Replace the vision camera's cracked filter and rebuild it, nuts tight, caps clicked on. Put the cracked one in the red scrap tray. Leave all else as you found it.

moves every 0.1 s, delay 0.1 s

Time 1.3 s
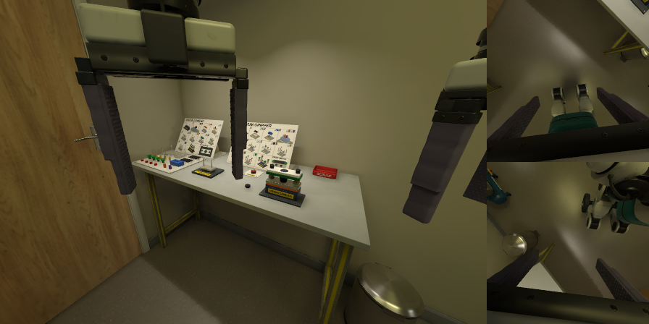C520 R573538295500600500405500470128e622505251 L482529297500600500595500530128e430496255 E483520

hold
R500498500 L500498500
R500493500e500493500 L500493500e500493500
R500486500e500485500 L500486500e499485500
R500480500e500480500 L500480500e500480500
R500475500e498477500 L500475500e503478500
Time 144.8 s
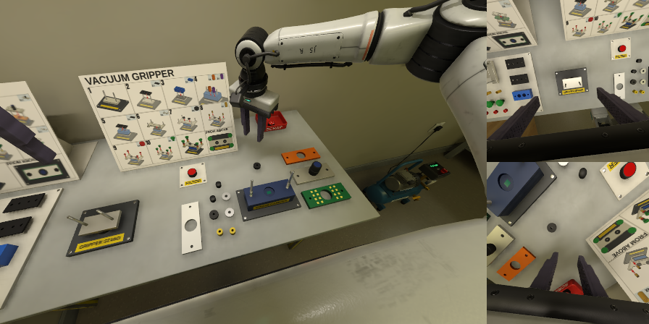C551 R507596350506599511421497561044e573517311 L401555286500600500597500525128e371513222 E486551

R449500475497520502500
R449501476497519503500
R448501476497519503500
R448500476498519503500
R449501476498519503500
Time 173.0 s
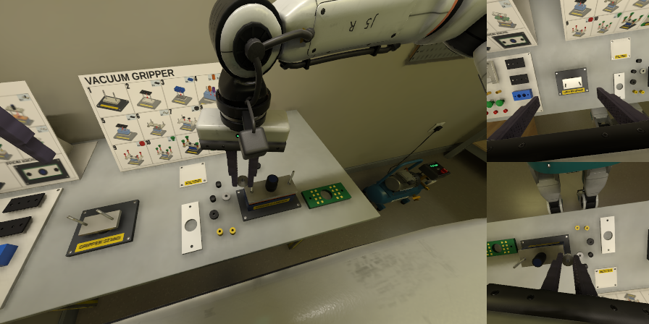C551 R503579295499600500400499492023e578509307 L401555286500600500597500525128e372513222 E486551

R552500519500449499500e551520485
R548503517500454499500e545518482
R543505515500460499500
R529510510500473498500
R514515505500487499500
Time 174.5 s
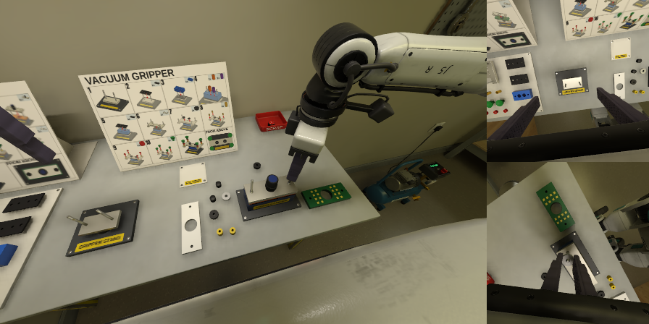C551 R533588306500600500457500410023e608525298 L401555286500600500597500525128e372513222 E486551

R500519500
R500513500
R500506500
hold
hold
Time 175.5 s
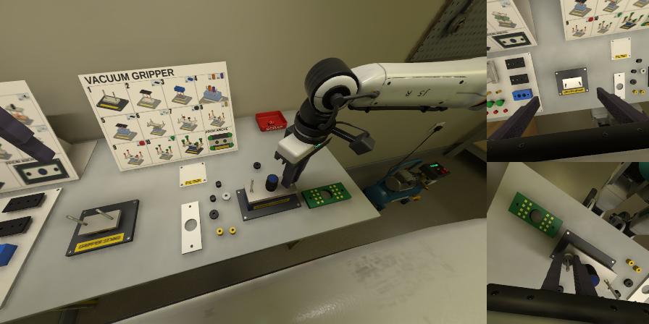C551 R533598306500600500416500446023e608528298 L401555286500600500597500525128e372513222 E486551

R501501499499556500500
R501501499499556500500
R501501499499555500500e500496499
R501501499500555500500
R500501499500556500500
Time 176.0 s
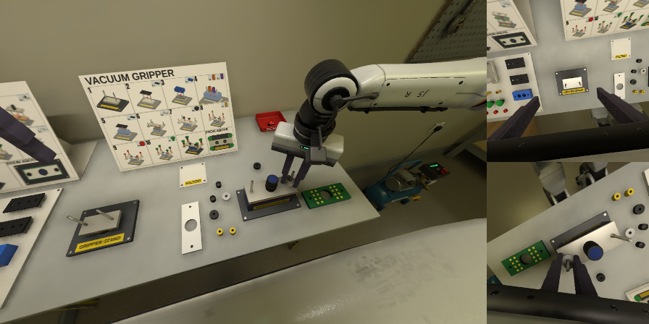C551 R533598306500600500411500547023e608527298 L401555286500600500597500525128e372513222 E486551

R500501499499556500500
R500501500500556500500
R500501500500556500500e499496500
R500501500500555500500
R500501500500555500500
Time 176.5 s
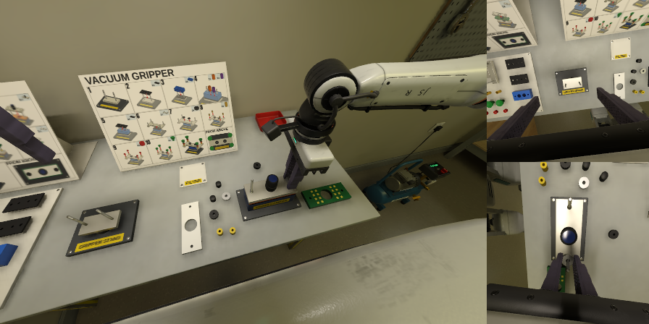C551 R533599306500600500498500600023e608527298 L401555286500600500597500525128e372513222 E486551

R500501500500555500500
R500501500500555500500e501496499
R500501500500555500500
R500501500500555500500
R500501500500555500500
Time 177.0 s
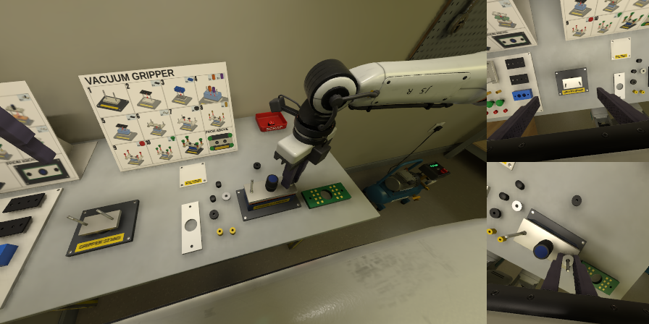C551 R533599306500600500586500551023e608525298 L401555286500600500597500525128e372513222 E486551

R501501500500555500500e500497499
R501501500500555500500
R501501500500555500500
R501501500500555500500
R501501500500555499500e500495500
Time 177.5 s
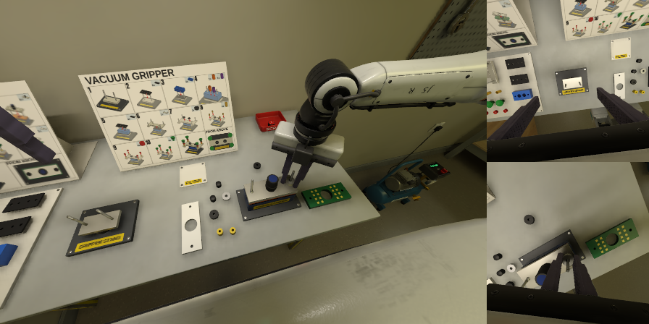C551 R533599306500600500587500450023e608524297 L401555286500600500597500525128e372513222 E486551

R501501500500552499515
R501501500500532500512
R501501500500511500500
hold
hold
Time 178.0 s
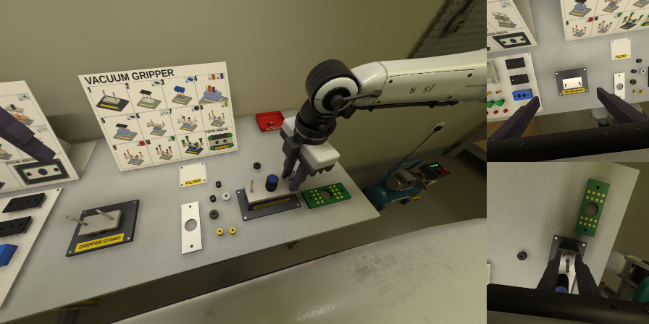C551 R533599306500600500533500406035e608523297 L401555286500600500597500525128e372513222 E486551

hold
R500500500500476500500
R500500500500453500500
R500500500500446500500e500500500
R500499500500445500500
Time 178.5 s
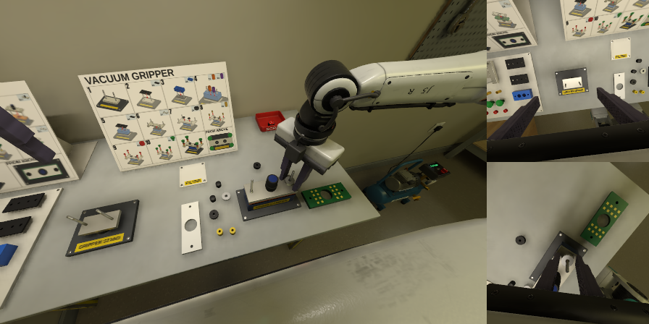C551 R533599306500600500564500423035e608524297 L401555286500600500597500525128e372513222 E486551

R500499500500445500500
R500500500500445500500
R500500501500445500500e501501500
R500500501500445500500
R500500500500445500500
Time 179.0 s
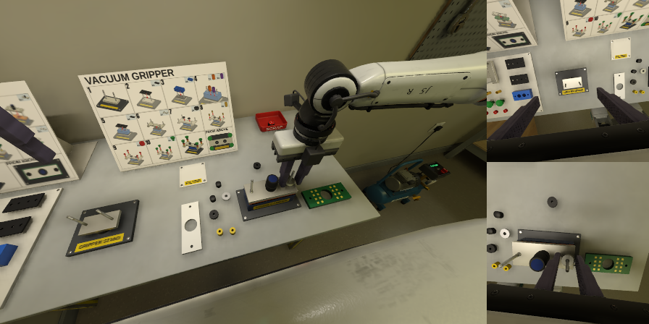C551 R533599306500600500596500528035e608525298 L401555286500600500597500525128e372513222 E486551

R500500499500445500500e500501500
R500500500500445500500
R500500500500445500500
R500500500499445500500
R500500500499445500500e501499500
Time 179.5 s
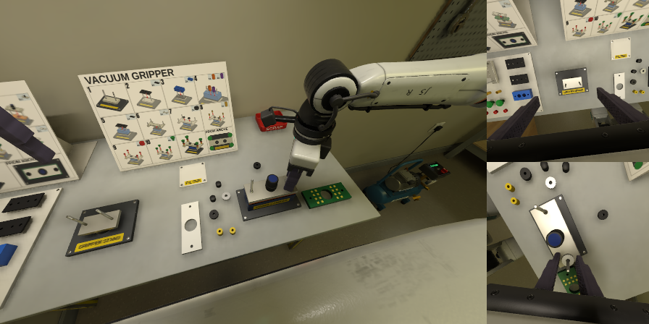C551 R533598306500600500522500597035e608526298 L401555286500600500597500525128e372513222 E486551

R500500500500445501500
R500500500500445500500
R500500500500445500500
R500500500500445500500e500500500
R500500500500445500500
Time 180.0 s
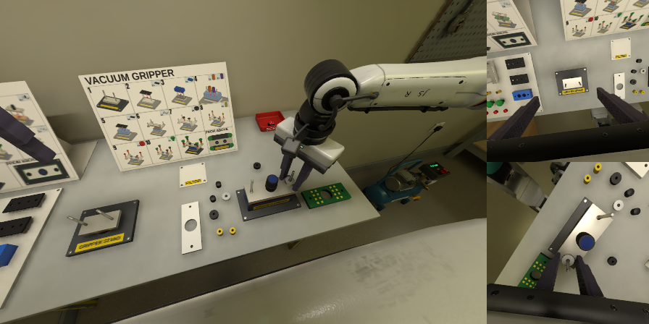C551 R533599306500600500426500567035e608528298 L401555286500600500597500525128e372513222 E486551

R500500500500445500500
R500500500500445500500
R500500500500445500500e499499500
R500500500500445500500
R500499500500445500500
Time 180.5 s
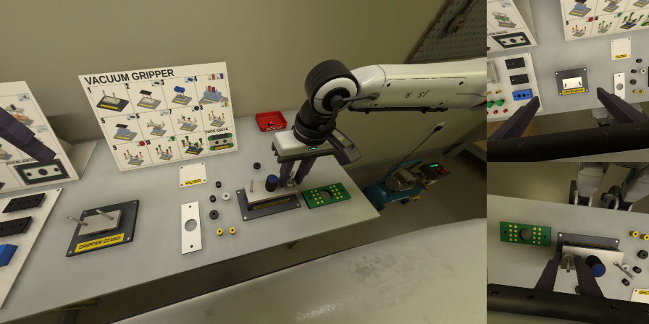C551 R533599306500600500405500469035e608528298 L401555286500600500597500525128e372513222 E486551

R500500500500445500500
R500500500500449500465
R500500500500469499500
R500500500500490500500
hold
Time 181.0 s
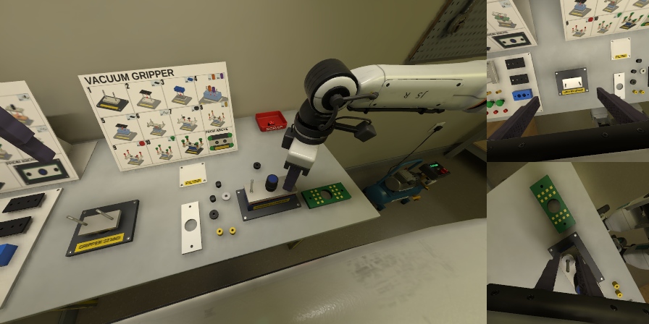C551 R533598306500600500457500410035e608530298 L401555286500600500597500525128e372513222 E486551

R500500500500500500500
hold
R500500500500504500500e499497500
R500500500500524500500e499496500
R500500500500544500500
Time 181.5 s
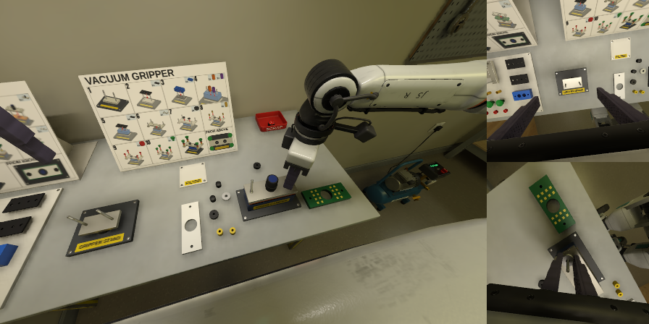C551 R533599306500600500455500411023e608529298 L401555286500600500597500525128e372513222 E486551

R500500500500553500500
R500500500500555500500e498498500
R500500500500555500500
R500500501500555500500
R501500501500555499500e500495500
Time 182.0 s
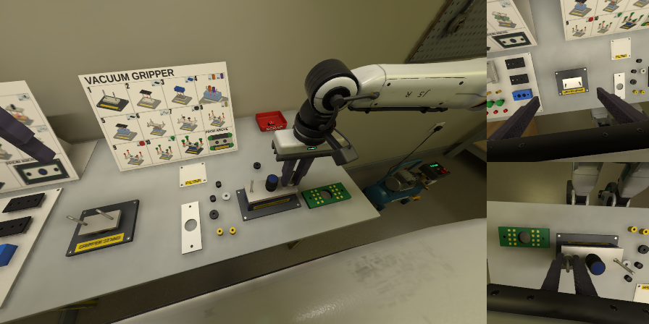C551 R533599306500600500400500496023e608528298 L401555286500600500597500525128e372513222 E486551

R501500501500555499500
R501500501500555499500
R501500500500555499500
R501500500500555499500e501496500
R501500500500555500500
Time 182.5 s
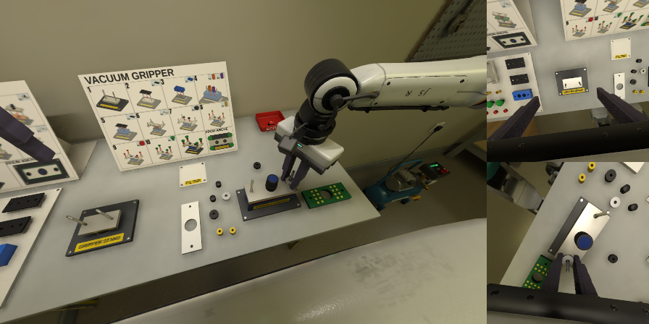C551 R533598306500600500448500585023e608527298 L401555286500600500597500525128e372513222 E486551

R501500500500555499500
R502500500499555499500
R502500500500555500500e502496498
R502500500500556500500
R501500499500556500500
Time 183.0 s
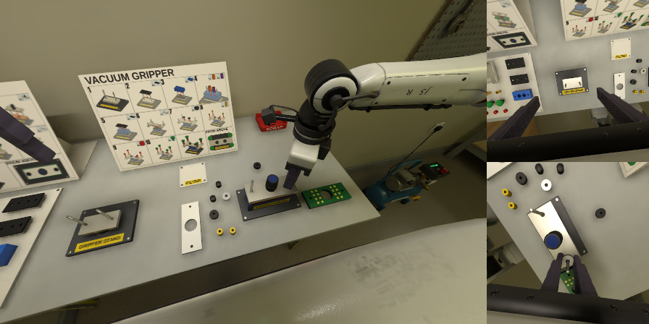C551 R533599306500600500548500588023e608526298 L401555286500600500597500525128e372513222 E486551

R501500499500555499500
R501500499499554500500e501496499
R501500499500555500500
R501500499500555499500
R501500499499555500500
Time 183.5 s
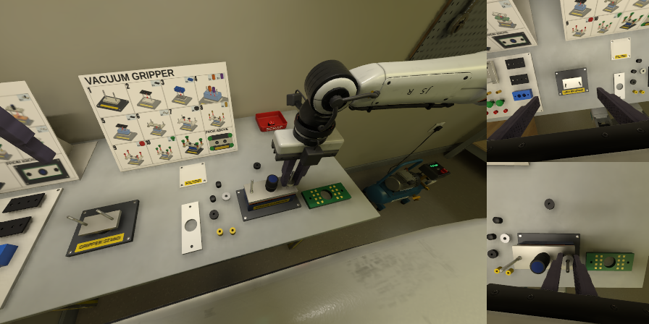C551 R533599306500600500600500501023e608525298 L401555286500600500597500525128e372513222 E486551

R501500499499555500500e500496499
R501500499500555499500
R500500499500555499500
R500500499499551500514
R500500499499532500512
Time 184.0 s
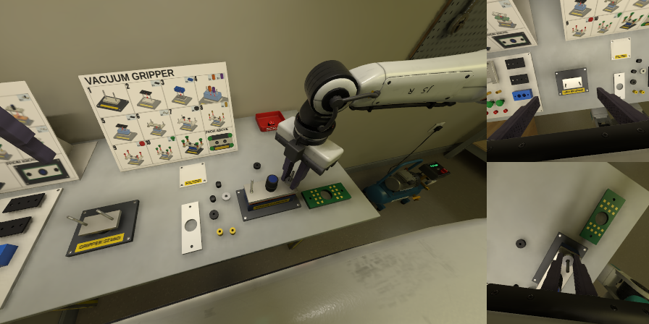C551 R533599306500600500550500414023e608524297 L401555286500600500597500525128e372513222 E486551

hold
hold
hold
R500500501500500500500
hold
R500500500
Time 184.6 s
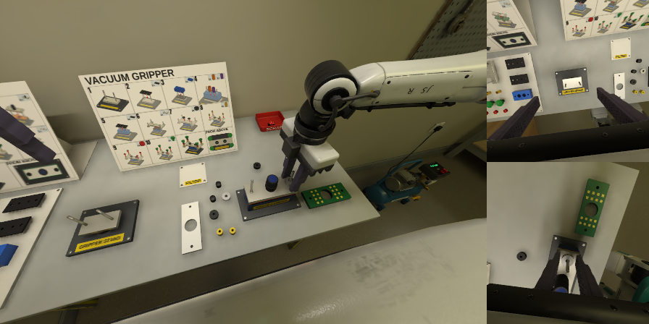C551 R533599306500600500534500406035e608524298 L401555286500600500597500525128e372513222 E486551

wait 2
R500500500500476500500e499498500
R500500500500453500500
R500500500500446500500
R500500500500445500500
R500500500500445500500e501500500
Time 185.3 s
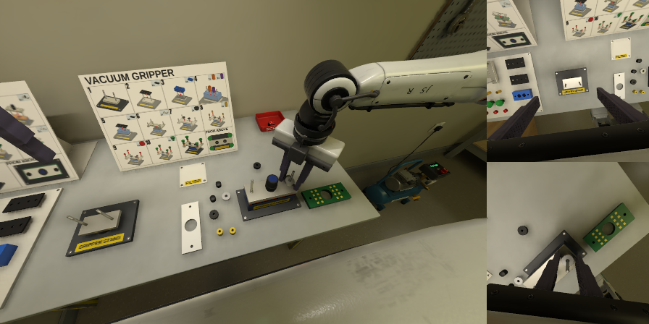C551 R533599306500600500585500447035e608524298 L401555286500600500597500525128e372513222 E486551

R500500500500445500500
R500500500500445500500
R500500500500445500500
R500500500500445500500e501501500
R500500500500445500500
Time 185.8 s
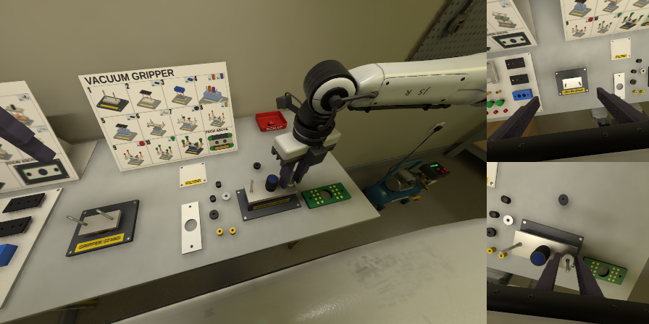C551 R533599306500600500588500548035e608526298 L401555286500600500597500525128e372513222 E486551

R500500500500445500500
R500500500499445500500e501501500
R500500500499445500500
R500500500500445500500
R500500500500445500500e500501500
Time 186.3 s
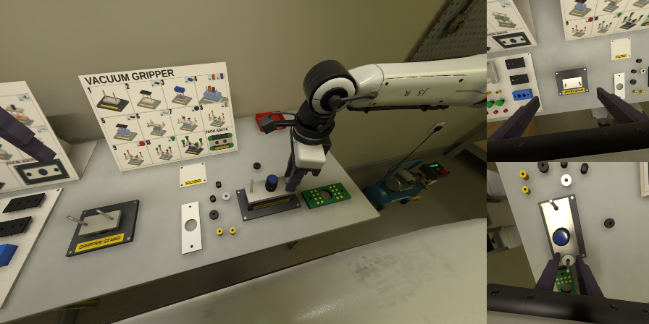C551 R533599306501600500501500600035e608527298 L401555286500600500597500525128e372513222 E486551

R500500500499445500500
R500500500499445500500
R500500500500445501500e500501499
R500500500500445501500
R500500500500446500500
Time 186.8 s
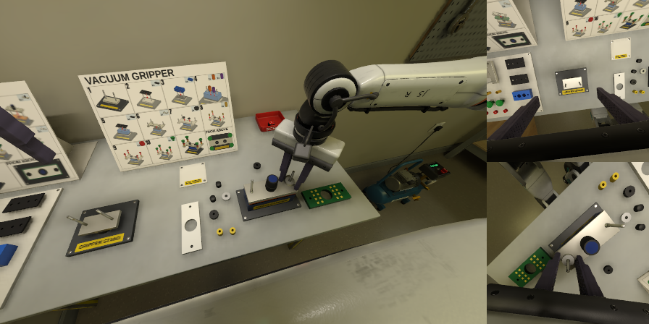C551 R533599306500600500413500550035e608528298 L401555286500600500597500525128e372513222 E486551

R500500500500446500500
R500500500500445500500e499498500
R500500500500445500500
R500500500500445500500
R500500500500445500500
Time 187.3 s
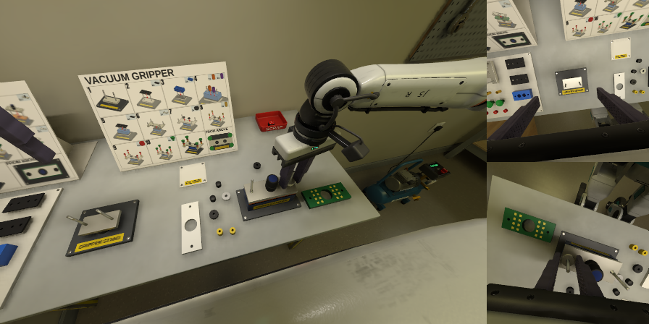C551 R533599306500600500414500450035e608528298 L401555286500600500597500525128e372513222 E486551

R500500500500449500465
R500500500500468500500
hold
hold
hold
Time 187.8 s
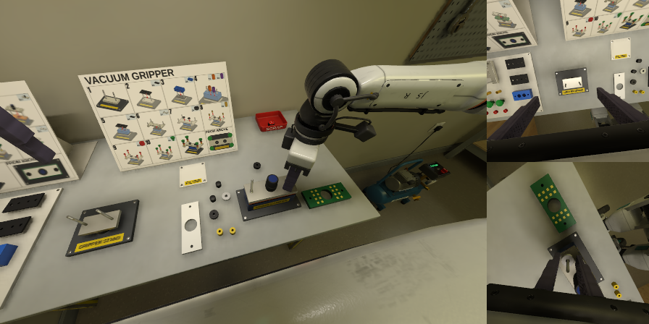C551 R533599306500600500457500410026e608530298 L401555286500600500597500525128e372513222 E486551

R500500500
R500500500500504500500e499496500
R500500500500523500500e498495500
R500500500500544499500
R500500500500553499500
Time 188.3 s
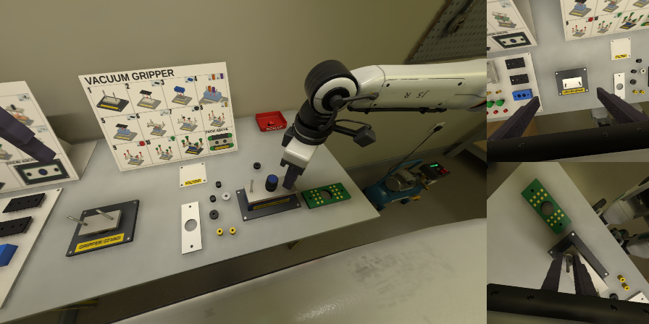C551 R533599306500600500436500423023e608529298 L401555286500600500597500525128e372513222 E486551

R500500500500555500500
R500500500500555500500e499498500
R501500500500555499500
R501500500500555500500
R501500500500555499500e500497500
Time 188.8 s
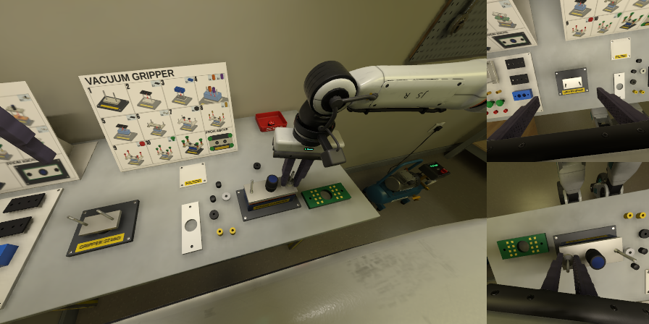C551 R533599306500600500402500517023e608529298 L401555286500600500597500525128e372513222 E486551

R501500500500555499500
R501500500500555499500
R501500500500555499500e500495500
R501500500500555500500
R501500500500555499500
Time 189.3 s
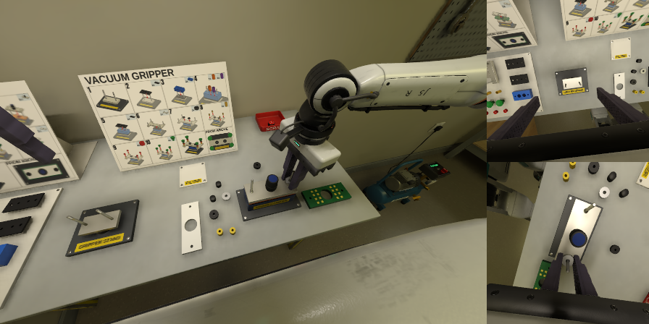C551 R533599306500600500467500594023e608527298 L401555286500600500597500525128e372513222 E486551

R501500500500555499500
R501500500500555500500e501497499
R501501500500555500500
R501501500500555500500
R501501499500555500500
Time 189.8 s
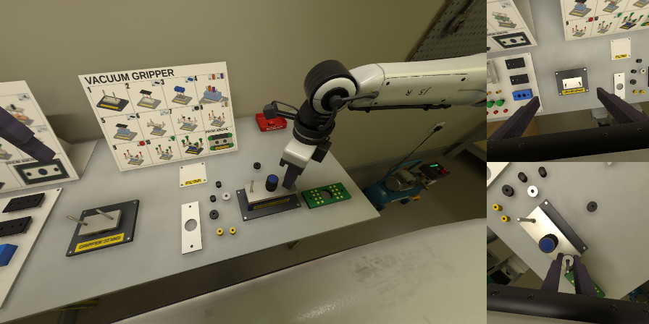C551 R533599306500600500566500575023e608526298 L401555286500600500597500525128e372513222 E486551

R501501499500555500500e500495499
R501501499500555500500
R501501499500555500500
R501501499500555500500
R501501499500555500500
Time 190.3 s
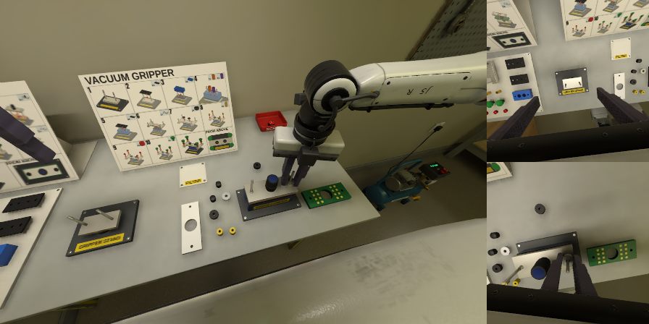C551 R533599306500600500600500490023e608525298 L401555286500600500597500525128e372513222 E486551

R501501499500555500500e498497500
R500501499500555500500
R500501499500551500515
R500501499500532500512
hold
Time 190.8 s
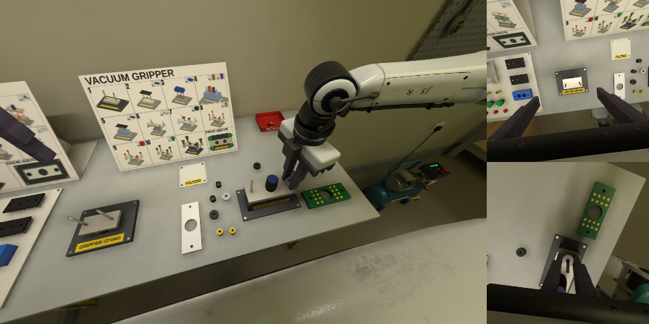C551 R533599306500600500537500407023e608524298 L401555286500600500597500525128e372513222 E486551

hold
R500500501500500500500
hold
hold
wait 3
R500500500500476500500e499498500
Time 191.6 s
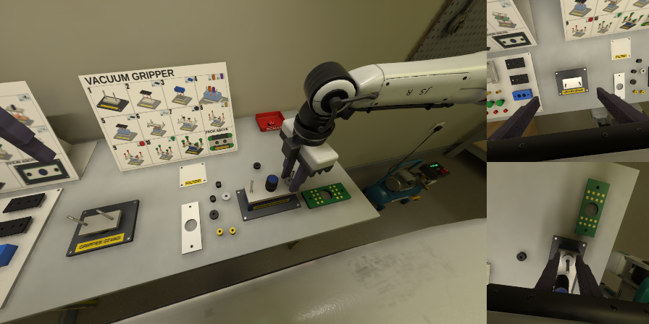C551 R533599306500600500533500406035e608525298 L401555286500600500597500525128e372513222 E486551

R500500500500453500500
R500499500500446500500
R500499500500445500500
R500500500500445500500e500501500
R500500500500445500500
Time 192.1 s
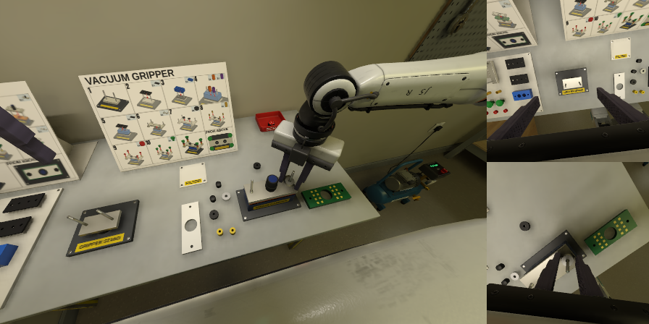C551 R533599306500600500590500456035e608525298 L401555286500600500597500525128e372513222 E486551

R500500500500445500500
R500500500499445500500e501500500
R500500500499445500500
R500500500500445500500
R500501500500445501500
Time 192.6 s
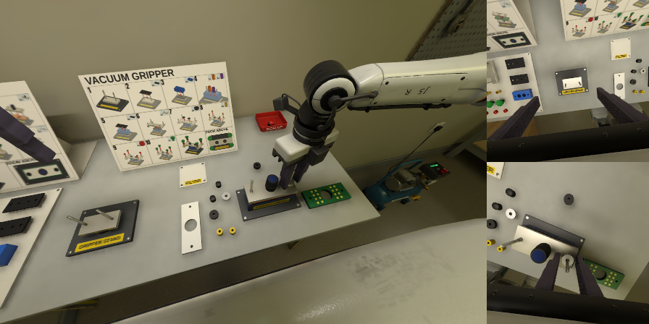C551 R533599306500600499582500557035e608526298 L401555286500600500597500525128e372513222 E486551

R500500500500445501500e500499499
R500500500500445500500
R500500500500445500500
R500500500500445500500
R500500500500445500500
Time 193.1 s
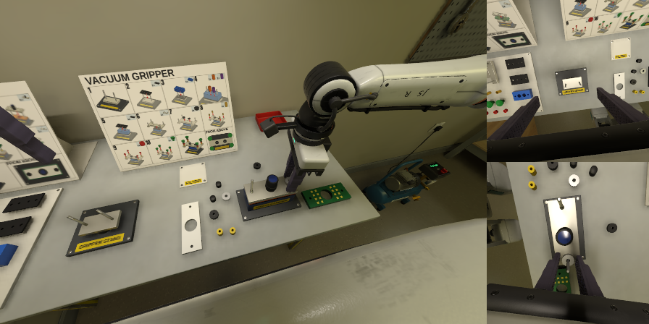C551 R533599306500600500491500600035e608527298 L401555286500600500597500525128e372513222 E486551

R500500500500445500500e500500500
R500500500500445500500
R500500500500445500500
R500500500500445500500
R500500500500446500500e499499500
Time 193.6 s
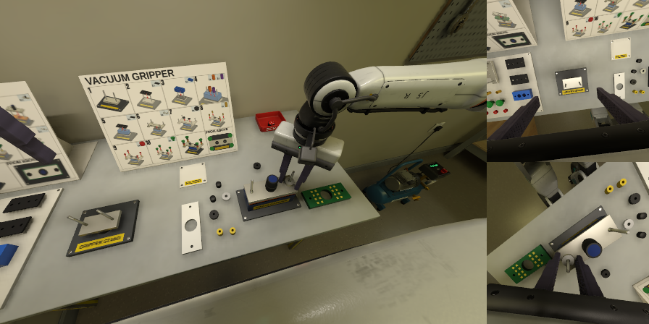C551 R533599306500600500409500541035e608528298 L401555286500600500597500525128e372513222 E486551

R500500500500446500500
R500500500500445500500
R500500500500445499500
R500500500500445500500e500500500
R500500500500449500465
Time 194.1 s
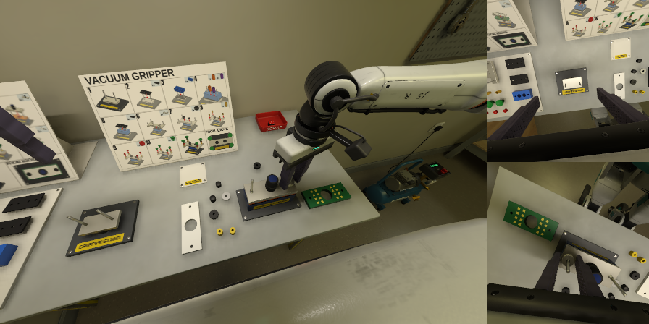C551 R533599306500600500419500441035e608529298 L401555286500600500597500525128e372513222 E486551

R500500500500468500500
R500500500
hold
hold
hold
